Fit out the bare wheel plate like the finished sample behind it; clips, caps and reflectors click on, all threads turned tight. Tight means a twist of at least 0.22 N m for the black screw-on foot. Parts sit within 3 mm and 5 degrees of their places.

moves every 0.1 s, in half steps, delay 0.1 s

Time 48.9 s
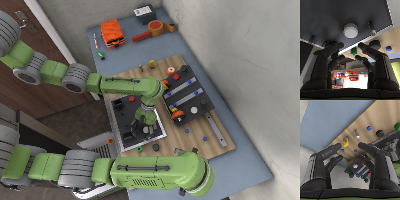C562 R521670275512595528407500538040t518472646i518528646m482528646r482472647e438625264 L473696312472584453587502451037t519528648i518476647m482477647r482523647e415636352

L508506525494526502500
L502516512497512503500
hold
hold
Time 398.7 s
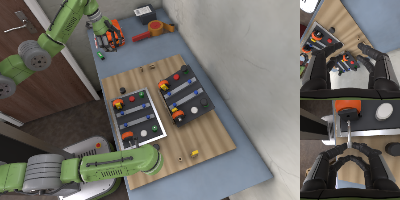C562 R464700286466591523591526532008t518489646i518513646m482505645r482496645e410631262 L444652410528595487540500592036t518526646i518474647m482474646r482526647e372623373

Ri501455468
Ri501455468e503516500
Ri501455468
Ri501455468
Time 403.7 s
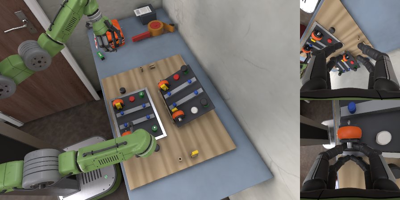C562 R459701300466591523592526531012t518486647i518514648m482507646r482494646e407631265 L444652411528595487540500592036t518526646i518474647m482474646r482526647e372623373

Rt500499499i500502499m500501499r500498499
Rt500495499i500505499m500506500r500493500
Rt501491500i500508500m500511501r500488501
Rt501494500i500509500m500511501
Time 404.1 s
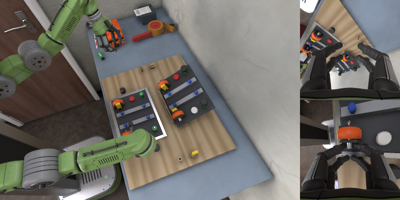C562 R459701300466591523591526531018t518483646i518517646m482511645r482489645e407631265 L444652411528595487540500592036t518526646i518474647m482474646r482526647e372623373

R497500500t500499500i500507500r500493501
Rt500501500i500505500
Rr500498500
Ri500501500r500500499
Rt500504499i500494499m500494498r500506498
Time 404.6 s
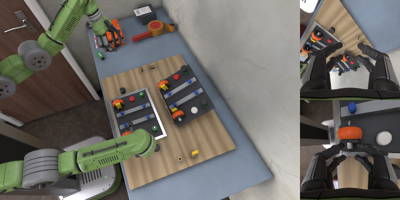C562 R459701300466591523591526531029t518479646i518524646m482520646r482480646e406632265 L444652411528595487540500592036t518526646i518474647m482474646r482526647e372623373

Rt500506498i500490498m500491497r500509497
R499496498t500506498m500491498r500508498
R499482496t500503499m500497499r500503499
R502466493499496498500t500500501i500499500m500502501r500498501
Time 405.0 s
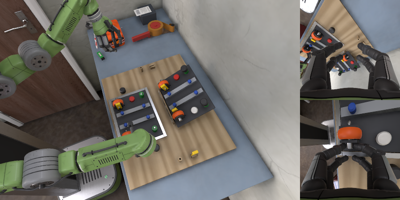C562 R459700300466591523591526531014t518485644i518516644m482511644r482489644e406631265 L444652411528595487540500592036t518526646i518474647m482474646r482526647e372623373

R512452493505482493500t500494502i500505502m500509503r500491503
R520450493511464488500
R526462494511458485500
R516484497508474491500
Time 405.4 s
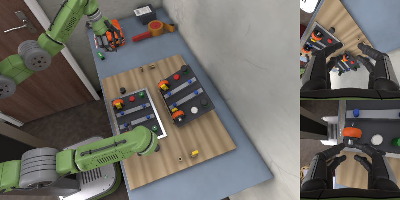C562 R463691299469592521585517550024t518480646i518520646m482519647r482481646e408628266 L444652411528595487540500592036t518526646i518474647m482474646r482526647e372623373

R504496499503490497500
hold
hold
B502500500
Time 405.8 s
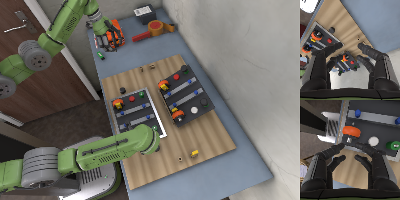C562 R464690299469593521583516554025t518479646i518520646m482520647r482480647e409628266 L444652411528595487540500592036t518526646i518474647m482474646r482526647e372623373

B509499500
B519499500
B524499500
B520499500
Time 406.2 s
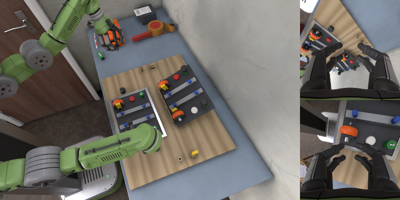C562 R467690300469593521583515554025t518479646i518520646m482520647r482480647e412628267 L447651412529595488540500592036t518526646i518474647m482474646r482526647e375623374

hold
hold
hold
hold
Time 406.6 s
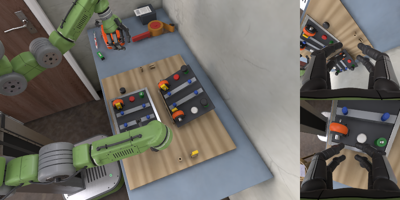C562 R473691301468592521583516554025t518479646i518520646m482520647r482480647e417628268 L453652414528595487540501592036t518526646i518474647m482474646r482526647e380623376

hold
hold
hold
hold
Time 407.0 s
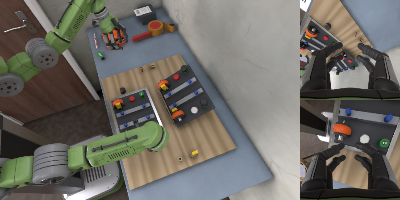C562 R472691301468592521583516554025t518479646i518520646m482520647r482480647e417628268 L452652413528595487540500592036t518526646i518474647m482474646r482526647e380623376

hold
hold
R512484495508474491500t500498500i500502500m500502500r500498500
R532476494514448483500t500494500i500507500m500507500r500493500
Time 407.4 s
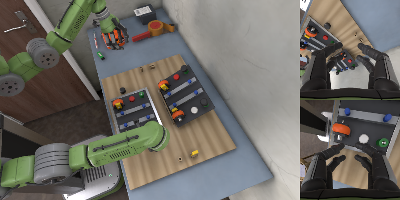C562 R472690301469593521582515555025t518479646i518520646m482520647r482480647e417628268 L452651413529595487540500592036t518526646i518474647m482474646r482526647e380623376

R546476496519430479500t500494500
R547484494518426477500
R550486492518424477500
R551488489516424476500
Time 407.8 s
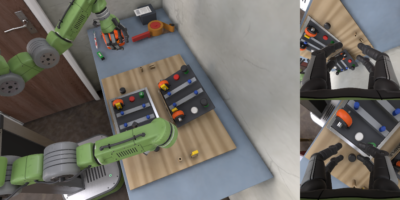C562 R481686300473594519548496588038t518473646i518527646m482526647r482473647e422628269 L452652413528595487540500592036t518526646i518474647m482474646r482526647e380623376

R552490490515422477500
R553492492515422477500
R555492491512422477500
R555494491510422478500
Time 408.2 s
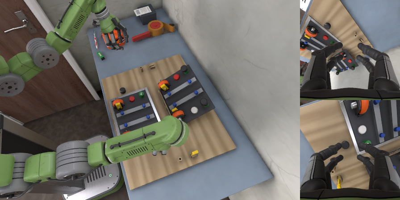C562 R493685298478596516493482598038t518473646i518527646m482527647r482473647e430630271 L452652413529595488540500592036t518526646i518474647m482474646r482526647e380623376

R555494491509422480500
R556494492509420480500
R556494489506420479500
R555494491505422481500
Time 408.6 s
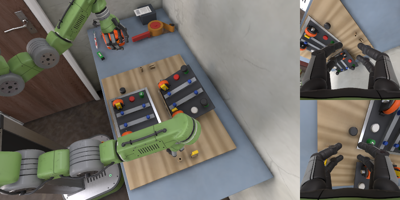C562 R505684296484598511440481578038t518473646i518527646m482527647r482473647e439632272 L452652413528595487540500592036t518526646i518474647m482474646r482526647e380623376

R555496491503422482500
R553498492503420482500
R553498492500420482500
R550500492499420483500
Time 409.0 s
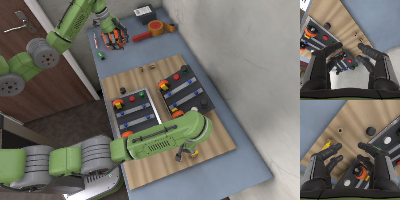C562 R516683294491599507406489533038t518473646i518527646m482527647r482473647e447633274 L452652413528595487540500592036t518526646i518474647m482474646r482526647e379623376

R549502493497420484500
R546504493496422485500
R539510494495440488500
R530516493496462493500
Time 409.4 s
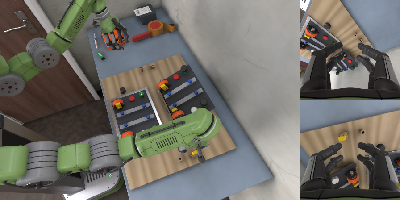C562 R528685292499600501403499475038t518473646i518527646m482527647r482473647e454632275 L452652413528595487540500592036t518526646i518474647m482474646r482526647e379623375

R516514494497482497500
hold
R497500500
hold
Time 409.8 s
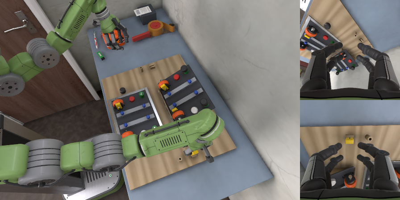C562 R531687292500600500405500467038t518473646i518527646m482527647r482473647e455631275 L452652413528595487540500592036t518526646i518474647m482474646r482526647e379623375

hold
hold
R499518498502502499500t500504500i500496500m500496500r500504500
R500536500502504499500t500507498i500490497m500489497r500510497
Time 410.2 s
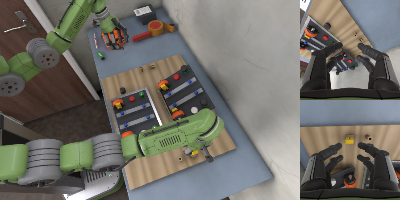C562 R530687292500600500405500468038t518473646i518527646m482527647r482473647e455631275 L452652413528595487540500592036t518526646i518474647m482474646r482526647e379623376

R499540498t500501500i500499500m500498500r500502500
R499528498t500504499i500494499m500494499r500506499
R497516500t500512496i500483495m500483494r500517494e501510502 Le504498502
R497504500t500502499i500496499m500496499r500504499
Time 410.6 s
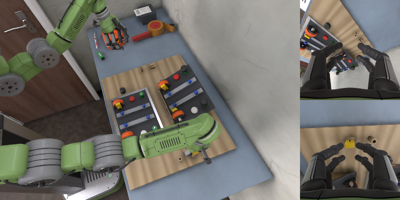C562 R531695292500600500405500469021t518481645i518518645m482516644r482484644e455633275 L452652413528595487540500592036t518526646i518474647m482474646r482526647e379622375

R497498500t500496502i500506502m500507502r500493502
Ri500505502m500505504r500494504
Rt500497501m500500502r500500502
hold
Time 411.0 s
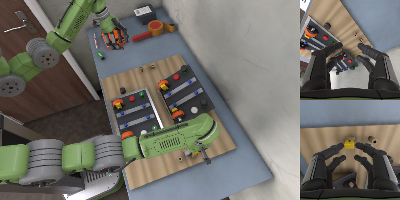C562 R531695292500600500405501469028t518477647i518522646m482518646r482481646e455634275 L452652413528595487540500592036t518526646i518474647m482474646r482526647e379622375

Rm500495500r500505500
Rm500495500r500505500
Rm500495500
Rm500495500r500505500
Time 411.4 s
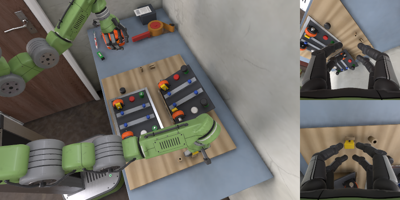C562 R531695292500600500405501469030t518476646i518522646m482513647r482487646e455634275 L452652413528595487540500592036t518526646i518474647m482474646r482526647e379622375

Rm500495500r500505500
Rm500495500r500505500
Rm500495500r500505500
Rt500501500i500499500m500499500r500501500
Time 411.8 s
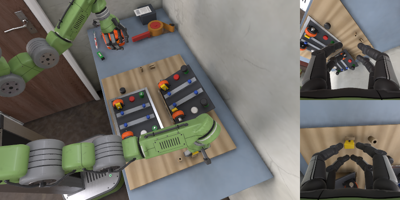C562 R531695292500600500405501469030t518476646i518522646m482507647r482492647e455634275 L452652413528595487540500592036t518526646i518474647m482474646r482526647e379622375

Rt500512496i500483494m500485492r500515492
Rt500502500i500498500m500497499r500503499
Rt500500501i500501501
Rt500508498i500488496m500485493r500514493
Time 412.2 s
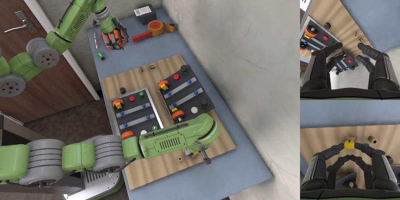C562 R531695292500600500405501469022t518480646i518518646m482506647r482493646e455634275 L452652413528595487540500592036t518526646i518474647m482474646r482526647e379622375

Rt500520492i500472487m500471482r500529482
Rt500526487i500463479m500463472r500538473
Ri500465480m500464473r500537474
Rt500526487m500463473
hold
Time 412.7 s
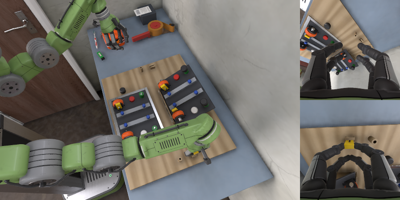C562 R531695292500600500405501469017t518482645i518515645m482504646r482495646e455634275 L452652413528595487540500592036t518526646i518474647m482474646r482526647e379622375

hold
R497490500
R497480500
R497466500
R497462500
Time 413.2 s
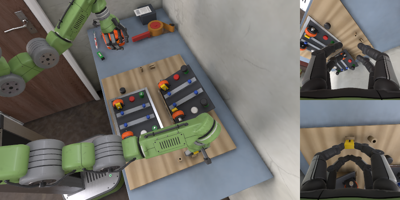C562 R531692292501600500405501469017t518482645i518515645m482504646r482495646e455633275 L452652413528595487540500592036t518526646i518474647m482474646r482526647e379622375

R497472500
hold
hold
R499498498
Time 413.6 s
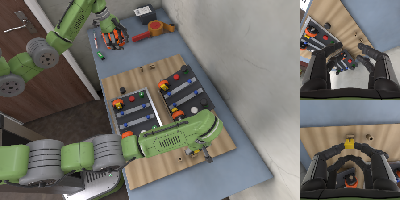C562 R531688292501600500405501469017t518482645i518515645m482504646r482495646e455632275 L452652413528595487540500592036t518526646i518474647m482474646r482526647e379622375

R496494501500500497500
R482476515509500480500
R463454534519500461500
R436446548522500458500
R418446555519500463500
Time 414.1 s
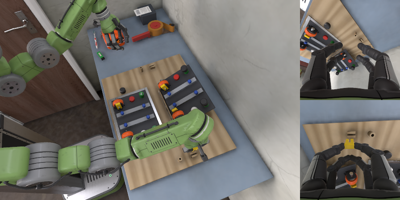C562 R528684295514599506406515470017t518482645i518515645m482504646r482495646e446641274 L452652413528595487540500592036t518526646i518474647m482474646r482526647e379622375

R407454554514500476500
R402460551508500485500 L500500500
R399468545505500493500
R397472539502498499500
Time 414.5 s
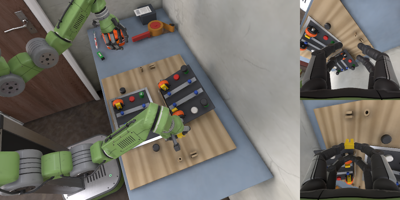C562 R509673308534593516411538473017t518482645i518515645m482504646r482495646e423654274 L452652413528595487540500592036t518526646i518474647m482474646r482526647e380622376

R393476534498498504500
R389478530496498508500
R390484527495500512500e453492500
R390490524491498518500
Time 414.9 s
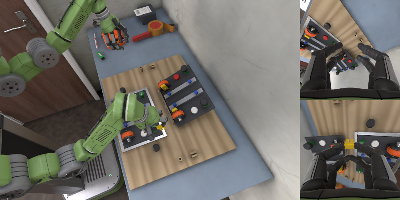C562 R487668314532593515411536472017t518482645i518515645m482504646r482495646e411654274 L452652413528595487540500592036t518526646i518474647m482474646r482526647e380622376

R390500521490498522500
R389510517489498525500
R395524515487500529500
R405540511487498532500
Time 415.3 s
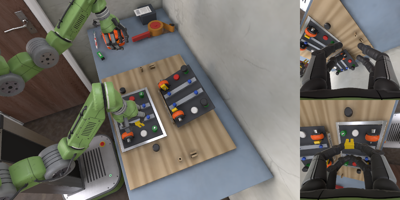C562 R468668318521597510408523469017t518482645i518515645m482504646r482495646e403649273 L452652413528595487540500592036t518526646i518474647m482474646r482526647e380622376

R433550507489498527500
R462548501493500519500
R484538500496500511500
R493528498498500507500
